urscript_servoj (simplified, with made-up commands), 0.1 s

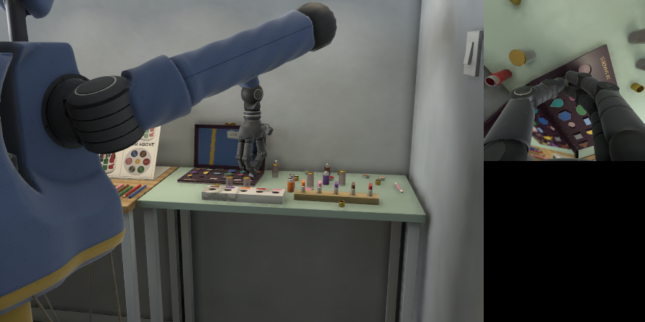R joints 113 29 -117 97 -73 18 -11, 807 -154 39, -1 -1 -100, -97 22 1, 0, tips 0 -10 176, 15 11 178, -15 11 178. Torso joints 486. Base. Camera -599 -966 459, 83 51 -24, 52 -86 -1
servoj([1.9645, 0.5018, -2.0418, 1.6891, -1.2722, 0.3097, -0.1942])
rq_move(255)
set_thumb([0.000, -0.010, 0.176])
set_index([0.015, 0.011, 0.178])
set_middle([-0.015, 0.011, 0.178])
set_torso([0.486])
set_base([0.000, 0.000, 0.0000])

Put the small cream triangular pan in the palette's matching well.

servoj([1.9599, 0.5023, -2.0427, 1.6890, -1.2692, 0.3050, -0.1942])
rq_move(254)
set_thumb([0.000, -0.005, 0.174])
set_index([0.015, 0.007, 0.176])
set_middle([-0.015, 0.008, 0.177])
set_base([0.000, 0.000, -0.0002])
